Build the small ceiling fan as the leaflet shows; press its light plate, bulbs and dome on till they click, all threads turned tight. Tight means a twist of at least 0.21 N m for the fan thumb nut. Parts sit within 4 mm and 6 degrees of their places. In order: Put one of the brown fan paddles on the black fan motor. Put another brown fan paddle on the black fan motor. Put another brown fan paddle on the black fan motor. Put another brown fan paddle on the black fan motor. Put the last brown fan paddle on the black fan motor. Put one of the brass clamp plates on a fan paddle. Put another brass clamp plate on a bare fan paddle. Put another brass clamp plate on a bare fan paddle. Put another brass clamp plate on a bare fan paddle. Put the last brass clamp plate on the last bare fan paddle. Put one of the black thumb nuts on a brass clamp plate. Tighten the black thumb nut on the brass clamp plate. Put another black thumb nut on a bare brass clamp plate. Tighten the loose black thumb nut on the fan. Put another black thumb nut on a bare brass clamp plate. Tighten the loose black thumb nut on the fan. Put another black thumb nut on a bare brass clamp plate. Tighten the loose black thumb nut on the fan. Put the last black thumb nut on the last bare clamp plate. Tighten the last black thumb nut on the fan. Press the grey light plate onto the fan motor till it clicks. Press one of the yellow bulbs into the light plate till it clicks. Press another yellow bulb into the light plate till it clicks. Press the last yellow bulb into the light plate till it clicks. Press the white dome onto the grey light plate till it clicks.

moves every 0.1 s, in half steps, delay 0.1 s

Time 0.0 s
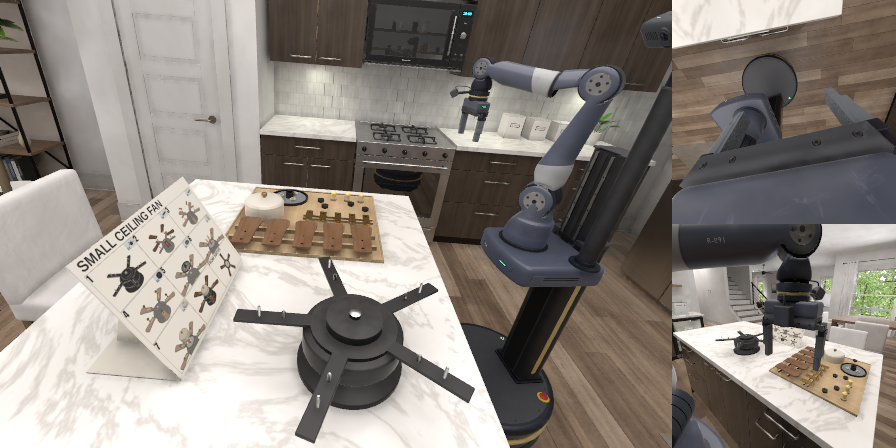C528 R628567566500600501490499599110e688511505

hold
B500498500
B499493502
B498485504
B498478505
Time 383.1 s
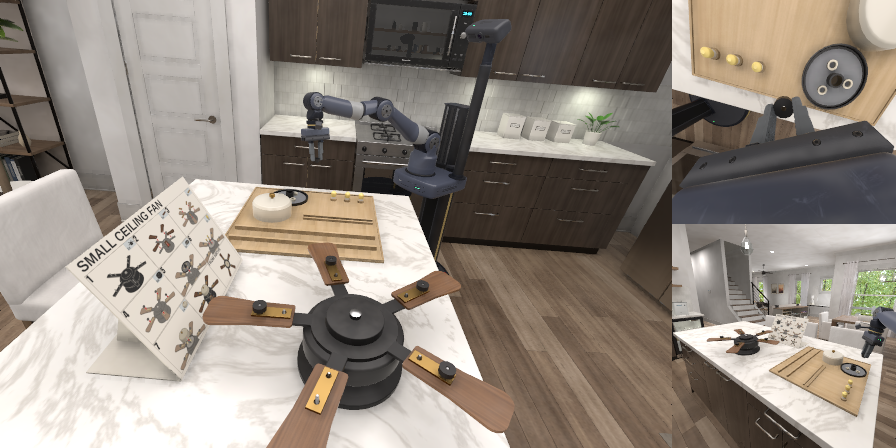C528 R489610596509599486413501451026e557561645

B464534492
B470529493
B475524495
B481518496
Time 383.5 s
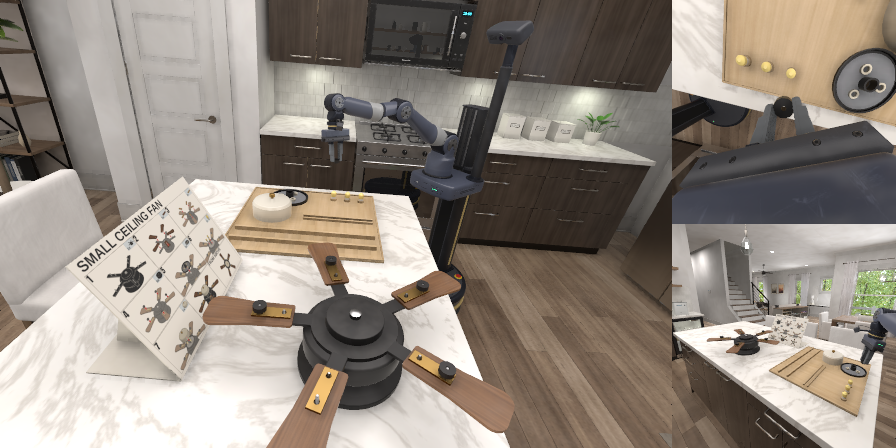C528 R509610598509599486412501453026e578561645

B488512497
B495505498
B500502500
B502504500
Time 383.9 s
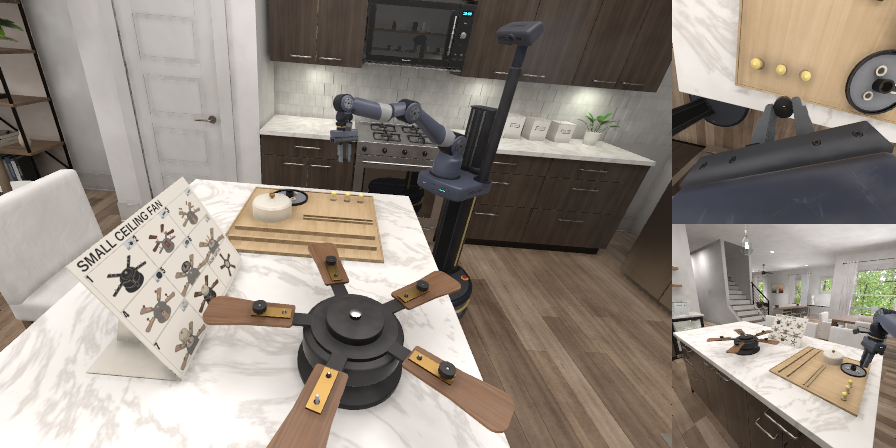C528 R516610598509599486411501454026e586561645

B504508499
B506512498
B508515498
B509519497
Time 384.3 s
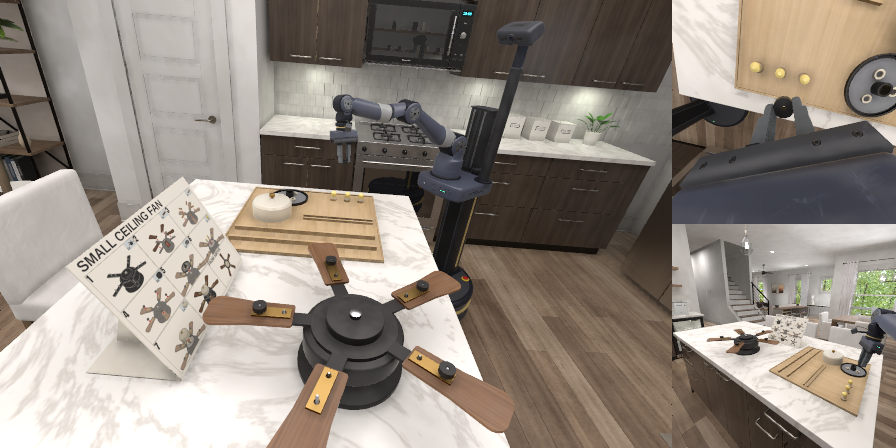C528 R516610595509599485411501454026e586561642

R502498501 B511522497
B513526496
B515529496
B517532495
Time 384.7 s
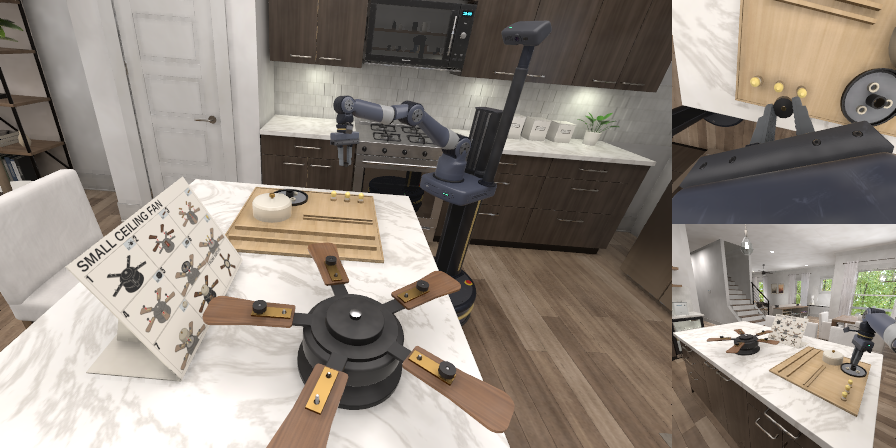C528 R516610586509599485411501455026e587561632

B519535495
B520539494
B521542494
B522543494
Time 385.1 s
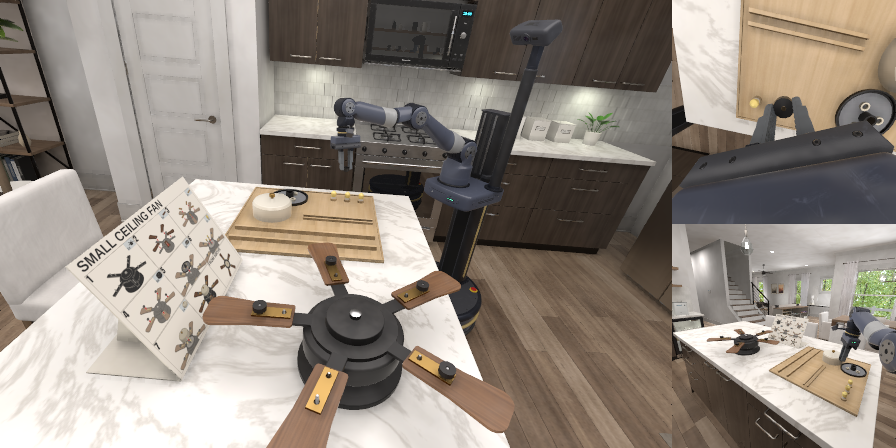C528 R517610572509599485410501456026e588561616

B524546494
B526549493
B527552492
B528554492
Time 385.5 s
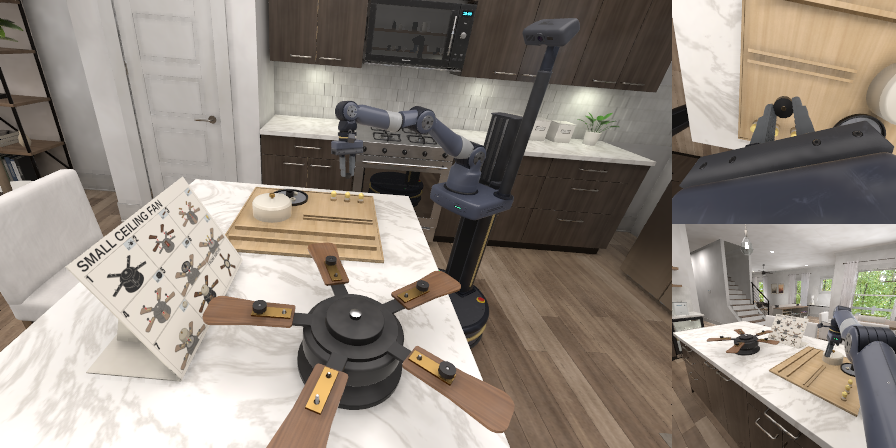C528 R518610552508599485409501458026e590561596

B528555492
B530558492
B531560491
B532561491
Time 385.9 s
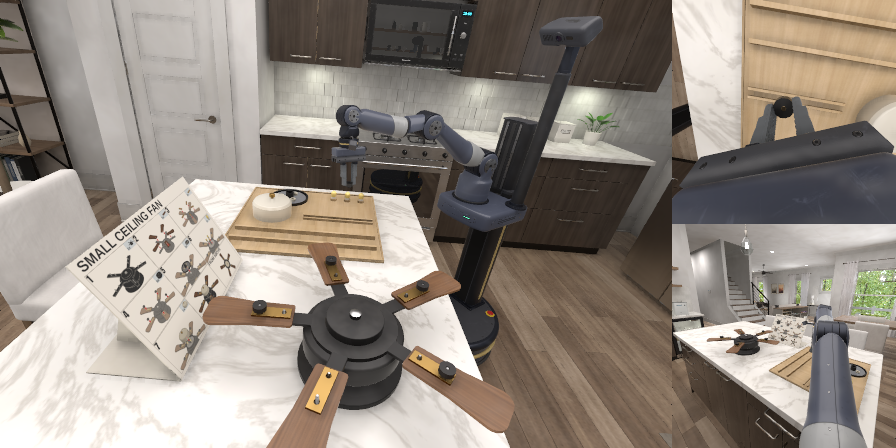C528 R518610529508599485408501460026e592561571

B533563491
B533564491
B533565491
B534565491
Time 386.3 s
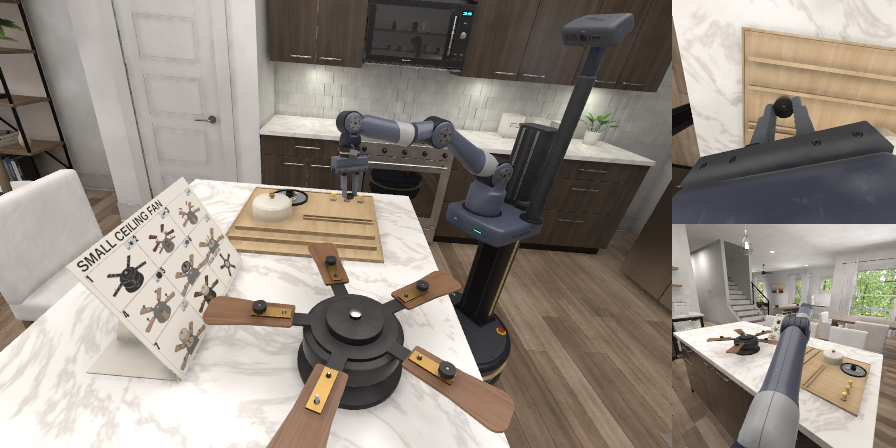C528 R518610503507599485407501463026e592561542

B535565490
B535566490
B534567491
B534567491
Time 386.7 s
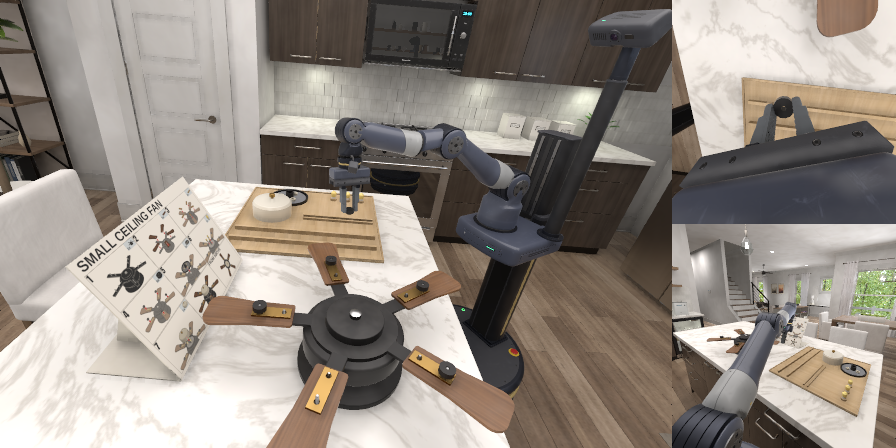C528 R517610475507599485406501465026e592561512

B535568490
B535567490
B535566490
B534565491
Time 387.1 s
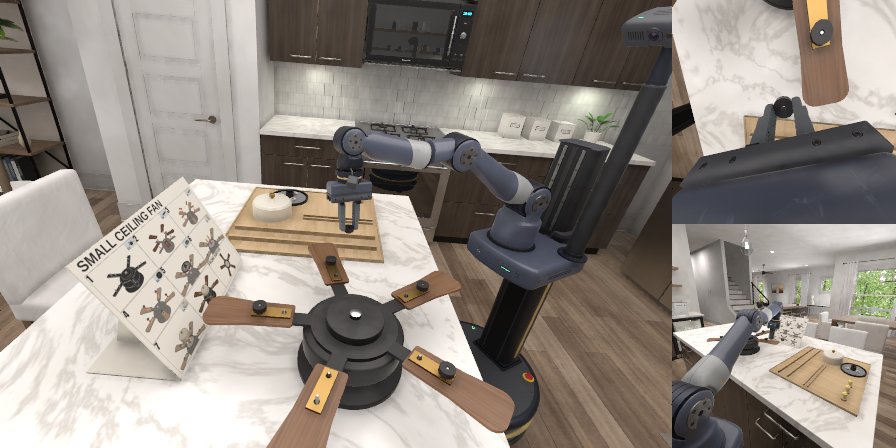C528 R515610447506599484405501468026e592561482

B534565491
B533565491
B532562491
B532561491
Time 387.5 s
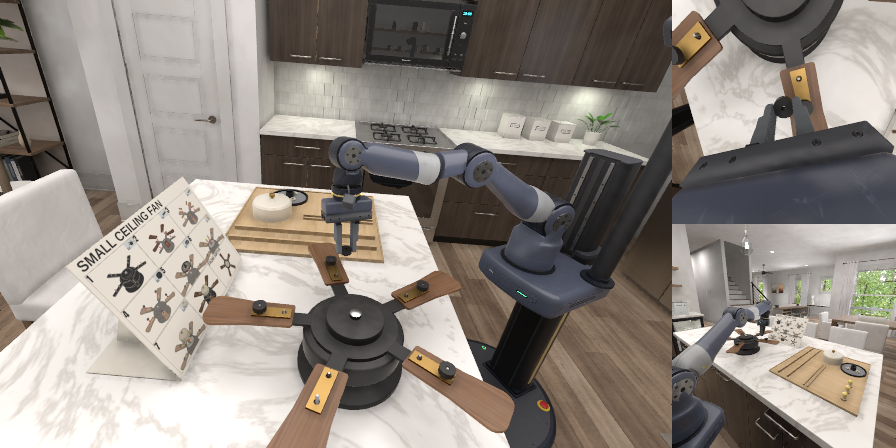C528 R512610419506599484404501471026e590561452

B531560491
B530558491
B529556492
B528553493
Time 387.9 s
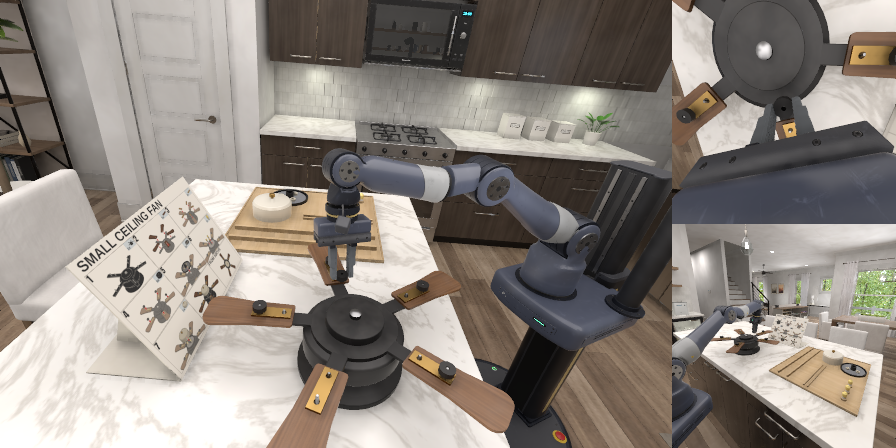C528 R509610395506599484404501473026e588561426

B527552493
B525549493
B524546493
B523543493
